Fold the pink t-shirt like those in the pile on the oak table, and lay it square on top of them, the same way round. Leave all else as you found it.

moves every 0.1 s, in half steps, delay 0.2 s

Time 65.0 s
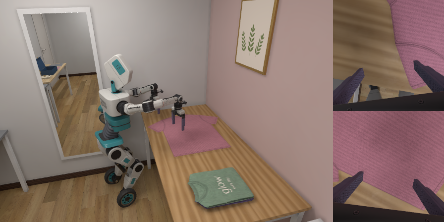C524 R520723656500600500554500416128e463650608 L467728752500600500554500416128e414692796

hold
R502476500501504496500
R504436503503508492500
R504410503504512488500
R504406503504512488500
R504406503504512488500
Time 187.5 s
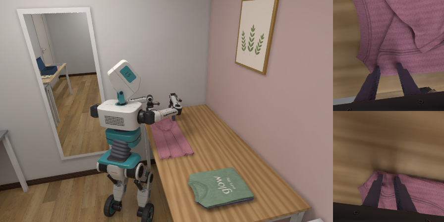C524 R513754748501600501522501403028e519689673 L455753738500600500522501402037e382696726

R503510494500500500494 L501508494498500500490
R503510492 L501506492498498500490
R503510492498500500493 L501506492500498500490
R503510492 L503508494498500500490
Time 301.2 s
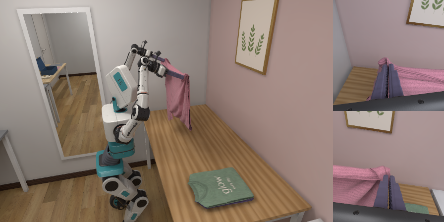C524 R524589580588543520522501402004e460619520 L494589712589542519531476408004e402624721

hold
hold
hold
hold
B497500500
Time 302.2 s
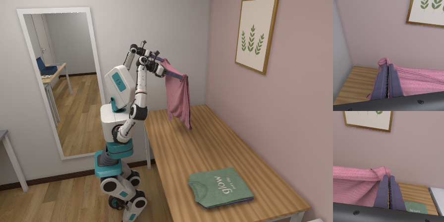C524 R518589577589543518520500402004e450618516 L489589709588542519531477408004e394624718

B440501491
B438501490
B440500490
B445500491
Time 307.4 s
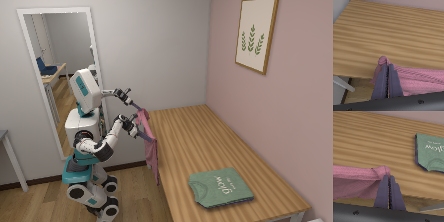C524 R467697566569570517523500403003e412655480 L438697696569570515539481410004e333669729

hold
hold
hold
hold
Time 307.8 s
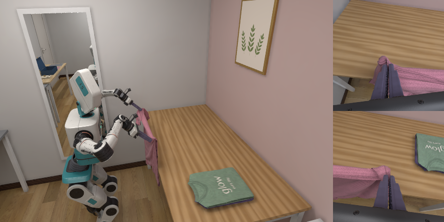C524 R467697566569570517523500403003e412655480 L438697696569570515539481410004e333669729

hold
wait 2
R511514498 L510512502e506492499
R522524501 L522524503e514490498
R531532507 L530532503e518492499
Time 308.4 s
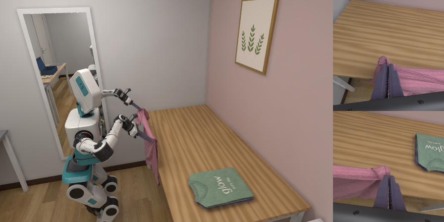C524 R467697566569570517523500403003e412655480 L438697696569570515539481410004e334669729

R533536509 L534534503
R535538508500504500500 L536536504502500502500
R535538508 L536536504
R531534507 L532532503
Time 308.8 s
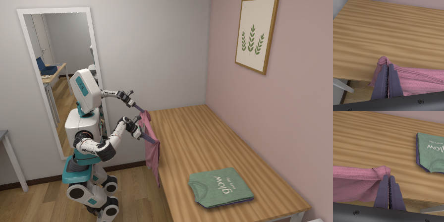C524 R474703568569571516523500403003e416657483 L445704696569571516539482410004e339667729

R523526506498502500500 L524526502
R512516502 L514516500
R504508499
hold
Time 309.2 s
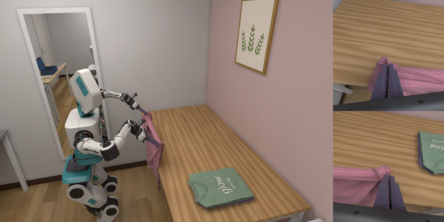C524 R480709570569571515521500402003e419659486 L451710697568571516539482410004e343667729

hold
hold
B501500500
B505500500
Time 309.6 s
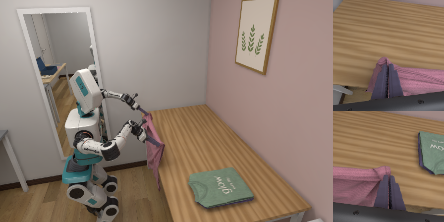C524 R480710570569571515521500402003e419659486 L451710697569571516539482410004e343667729

B514500500
L500504500 B526500499
B537500499
B546500499
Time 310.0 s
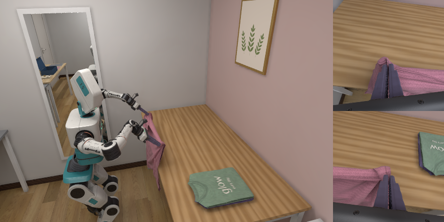C524 R483709571569570515521500402003e425659487 L455709697569571516539482410004e349667730

B553500499
B559500499
B563500499
B566500499
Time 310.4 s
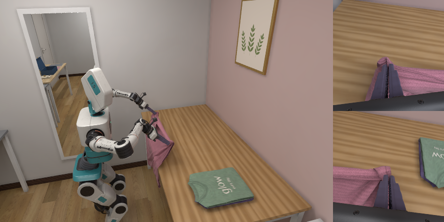C524 R504710575569571515521500402003e446659492 L476710702569571516539482410004e372667735

B566500499
B565500499
B561500499
B556500498
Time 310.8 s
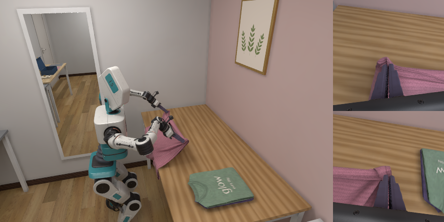C524 R532710581569571515521500402003e474659498 L505710708569571515539482410004e400667741

B549500499
B541500499
B531500499
B521500499
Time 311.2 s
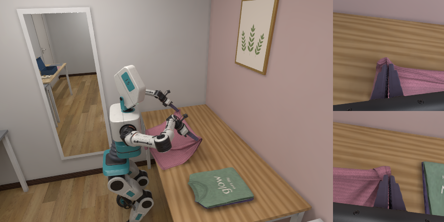C524 R555710586569571514520500402003e495659503 L528710713569571515538482409004e422667746

B510500500
hold
hold
hold
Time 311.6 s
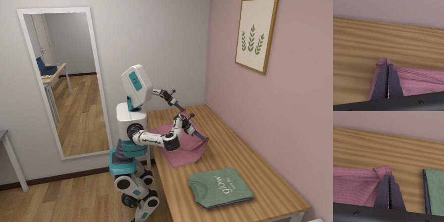C524 R563710587569571514520500402003e501659504 L536710714569571515538482409004e428667747

hold
hold
hold
R500500500500500500500 L500500500
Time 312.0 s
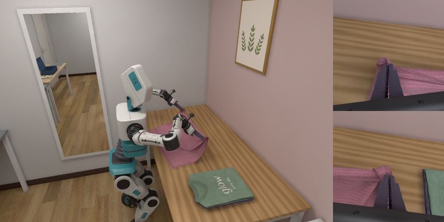C524 R563710587569571514520500402003e501659504 L535710714569571515538482409004e428667747

hold
hold
hold
hold
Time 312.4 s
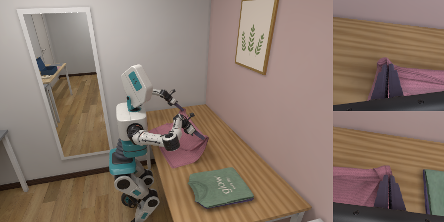C524 R563710587570570515521500402003e501659504 L536709714569571515538482409004e428667747

hold
hold
hold
hold
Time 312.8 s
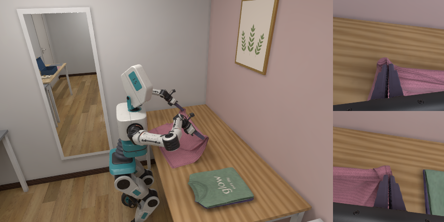C524 R563710587570570515521500402003e501659504 L536709714569571515538482409004e428667747

hold
hold
hold
hold
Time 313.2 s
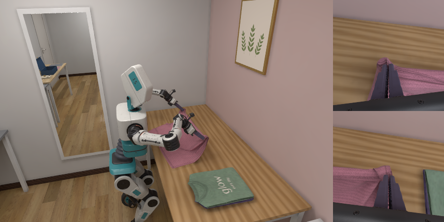C524 R563710587570570515521500402003e501659504 L536709714569571515538482409004e428667747

hold
R512508500 L512508502500498498500
R528516504500500498500 L525516506
R538522506 L533522509500500498500
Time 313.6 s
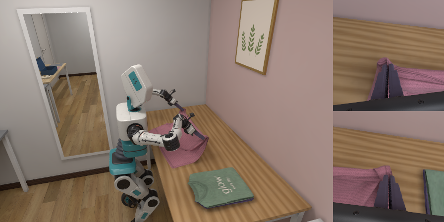C524 R563710588570570515521500402003e501660504 L536709714569571515538482409004e429667747

R540522506500500498500 L537522510
R543522507501500496500 L541522513503500496500
R547526508 L544524513503498496500
R551528508499500496500e519508523 L548528514501498496500
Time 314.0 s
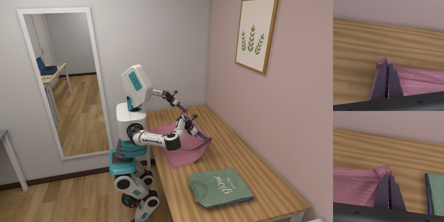C524 R571713590571569516521500402003e504662507 L544713716570570515538482409004e434667746

R553528509 L548530514501498496500
R553530510501502496500 L550530514501500496500
R555532509501502496500 L552532514501500496500e538504488
R557534509501500496500 L554532515503498496500e541502486
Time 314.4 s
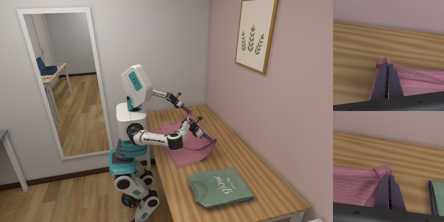C524 R582719592572567516522500402003e508664512 L554719719572567516538481410004e441668744

R557534509501500494500 L554534515503498494500e543508485
R556534507 L552534514
R556534507501500496500 L552534516501500496500
R555534509 L552534514
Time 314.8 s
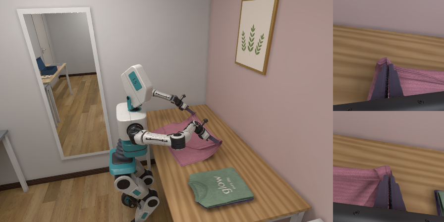C524 R595725595574565517522500403003e512669518 L566726722574565517538481409004e450670741

R554534507 L551534512500498498500
R550532506500502498500e513514530 L547532512500498498500
R546532503501502496500e513516530 L544532513
R544528503e515518535 L541530513502500498500
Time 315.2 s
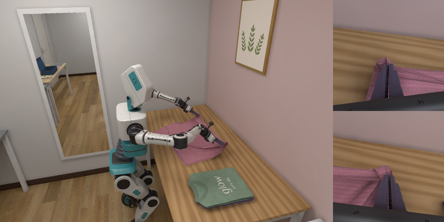C524 R606732598575564518523500403003e516673525 L578732725575564517538480410004e459673737

R540530502 L539528510
R536526502500502498500 L535528510500498498500
R534524501 L533524509500498498500e528512478
R530522501 L529522509e524510479
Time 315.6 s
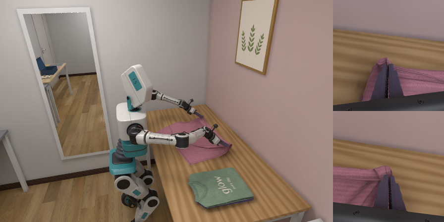C524 R615738600576562518523500403003e519677532 L587738727576562517537480409004e466677733

R527520498 L523518508e521508481
R515514496 L513514506
R505508495
hold
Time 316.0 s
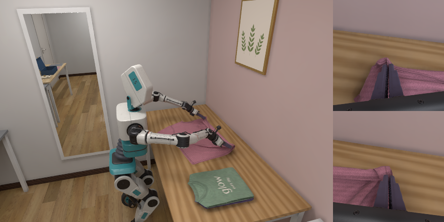C524 R622742601576562518523501403003e520679537 L593741729577562517537480409004e470678729

hold
hold
R501516492 L500514502
R504528490497502504500 L500526502500500502500
R504534490497504504500 L502534502499500504500
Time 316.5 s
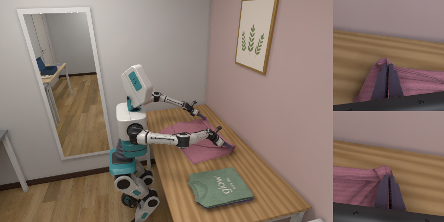C524 R622742601577562518523501403003e520680537 L593742729577562517537480409004e470679729

R504532490497504504536 L501532504499500506536
R502522490
L498508502
hold
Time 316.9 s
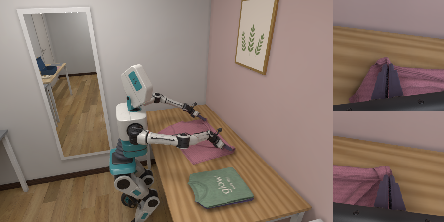C524 R622748601575563517522500403003e520682539 L594748729575564516537480409004e472681727

R501506494498502502500
hold
hold
hold
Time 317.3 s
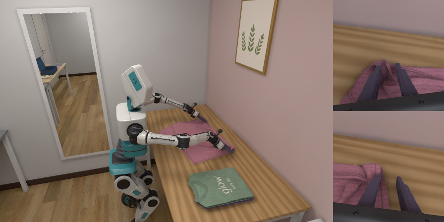C524 R623749599575564516522499402039e520683539 L593748730575564517537480409040e472681727

hold
hold
R498482502 L500482500
R498462502500500502500 L498464500500500502500
R496448499 L496450499
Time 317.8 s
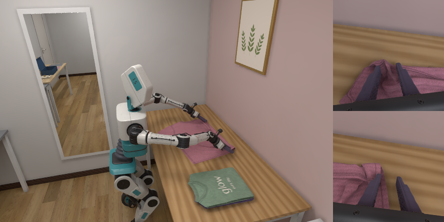C524 R622748599575564516521499402039e520682539 L593748729575564517537480409040e472681727

R494446501499500504500e497462493 L497448495499500504500e493468503
R493444503 L496444497499500504500e498464502
R491440503499500506500 L492442497499500506500
R486440500498500512500 L486442496498502510500
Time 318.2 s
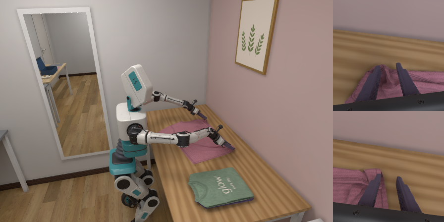C524 R622737600574566516521499402039e520674537 L593737729574566517538481409040e471674728

R480444499497500518503 L483444493499506518503
R472444498497500522500 L473444490498508524500
R462444494494500523504 L464442482498508526504
R449442492494498525500 L453444478500510526500
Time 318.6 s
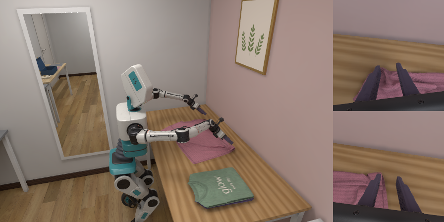C524 R618724600567573515521500402039e519667537 L589725728567573514537484409040e470667728

R441444491494500527500 L445444475500510526500e495458493
R433448485494500527500 L436446472500510526500e491456494
R426448484494500525503 L428448466500508528503e489460494
R418452481494500525500 L422454467500508528500e484464497
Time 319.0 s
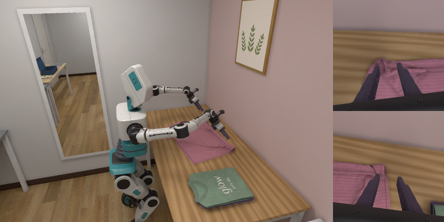C524 R606712598552585511522500402043e517659537 L579712723553584509533490406044e468658727

R416456481494500525500 L419456465500508526500
R414462478494502523500e483466481 L417460464500508524500
R414464480495502521500 L419464465498506524500
R416468479495500521500 L420468467499506522500
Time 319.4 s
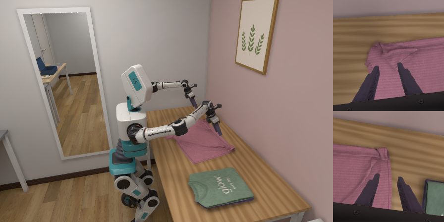C524 R589702594536593508522500403046e514652533 L561702715536593506528496404047e464651727

R422474479495500519503 L424474468499506520503
R428480480495502517500 L430478471499504518500e484480501
R438482484497502516500 L439482474499504516500
R463490490 L464490484
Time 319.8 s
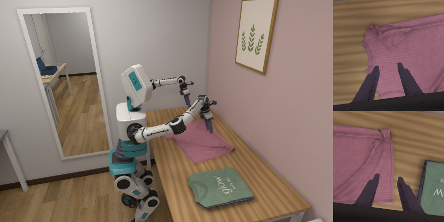C524 R571695589523597505522500403046e511648528 L544695708523597504523498403049e460647728

hold
hold
hold
hold
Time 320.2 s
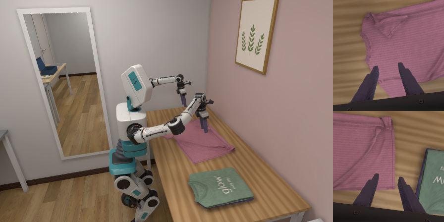C524 R564693588517598504522500402049e510647527 L538693705517598504522500402050e459646729

hold
R523520508501500496496e505502509
R546538513501500492491
R558548515502500490500
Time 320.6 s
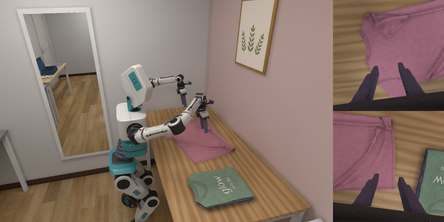C524 R566694588518598504522500402049e510648528 L538693705517598504522500402050e459646729

R564552516502500488488
R568556519504500486500
R572560520504500485492
R574562520503500482500e513528518
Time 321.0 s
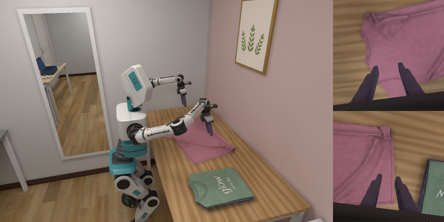C524 R580706592526596506522500402034e514653532 L538693705517598504522500402050e459646729

R574562520503500480492
R570560519505500481500
R566562517505500481492
R562560516505500481500
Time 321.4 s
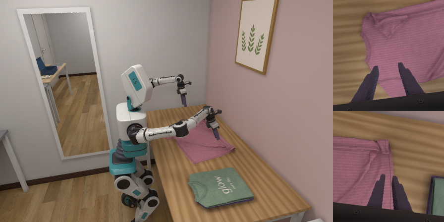C524 R595719596538592508522500402018e518661537 L538693705517598504522500402050e459646729

R556558515505500481490
R548554514505500481500
R541550511505500481500e505526505
R533546507502500486500
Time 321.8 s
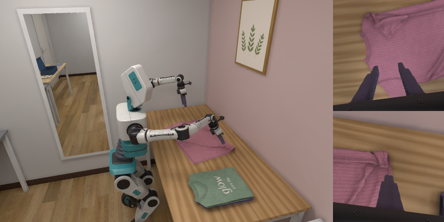C524 R608732600550586511522500402000e520669540 L538693705517598504522500402050e459646729

R525542506501500492500
R519540505
R515536504
R512530504500500498500
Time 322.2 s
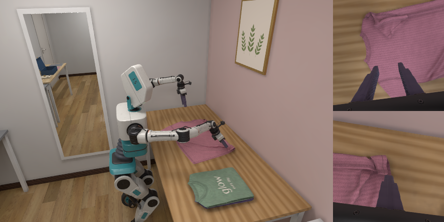C524 R614742601555583512522499402000e521675543 L538693705517598504522500402050e459646729

R510526502
R506522501
R504518501
R502510500
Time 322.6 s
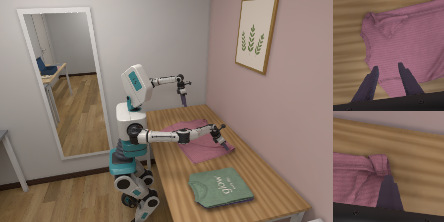C524 R616748602556582512522499402000e521679546 L538693705517598504522500402050e459646729

hold
hold
hold
R500500498
hold
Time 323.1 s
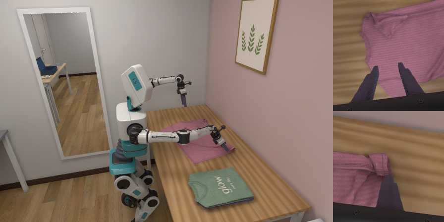C524 R616749602556582512522499402000e521679547 L538693705517598504522500402050e459646729

R500500498
hold
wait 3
R500504500
R500506500
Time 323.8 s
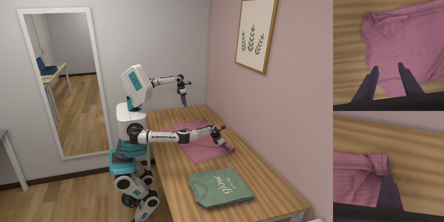C524 R616749601556582512522499402000e521679546 L538693705517598504522500402050e459646729

R500508500
R500506500
R500506500
R500504500
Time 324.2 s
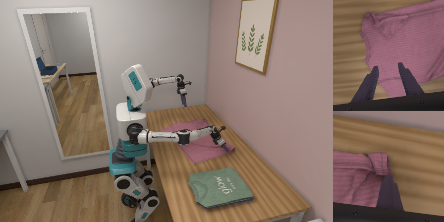C524 R616751601556582512522499402000e521680547 L538693705517598504522500402050e459646729

R500506500
R500506500
R500506500
R498504498
